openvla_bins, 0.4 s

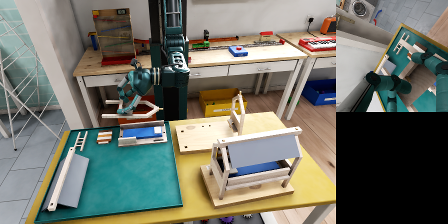R -185 -44 749, -79 53 30, 60 60 53, 63, tips 0 25 122, 41 24 153, -40 23 153. Base. Camera 619, -4 -79 -61

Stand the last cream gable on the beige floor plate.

128 128 128 128 128 128 83 128 128 128 128 128 128 128 128 128 113 128 128
